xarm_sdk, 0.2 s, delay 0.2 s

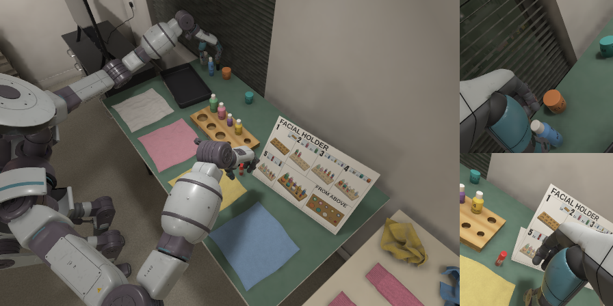R 773 -299 185, 0 0 -100, 98 20 0, 48, tips 21 24 153, 30 92 154, 6 92 155. L 983 513 126, 0 0 -100, -98 21 0, 54, tips 22 -21 153, 30 -95 154, 6 -95 154. Base. Camera 506 -806 1054, 25 55 -80, 91 -42 -1
right.set_servo_cartesian([772.8, -298.7, 185.1, 179.9, -0.2, 101.7])
right.set_gripper_position(345)
right.move_thumb(21.1, 23.7, 153.3)
right.move_index(29.8, 92.1, 154.1)
right.move_middle(5.7, 92.5, 154.6)
left.set_servo_cartesian([982.8, 512.6, 125.7, -179.7, -0.1, -102.1])
left.set_gripper_position(385)
left.move_thumb(21.7, -20.9, 153.5)
left.move_index(29.6, -95.1, 154.4)
left.move_middle(6.0, -95.3, 154.3)
base.move(0.0, 0.0, 0.0)

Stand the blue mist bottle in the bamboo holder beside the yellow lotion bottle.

right.set_servo_cartesian([772.6, -298.8, 185.2, 179.9, -0.2, 101.7])
right.set_gripper_position(344)
right.move_thumb(21.0, 23.8, 153.3)
right.move_index(29.8, 91.9, 154.1)
right.move_middle(5.8, 92.2, 154.5)
left.set_servo_cartesian([981.8, 512.3, 119.3, -179.7, -0.1, -102.0])
left.set_gripper_position(383)
left.move_thumb(21.8, -20.7, 153.5)
left.move_index(29.6, -94.6, 154.9)
left.move_middle(6.0, -95.4, 154.3)
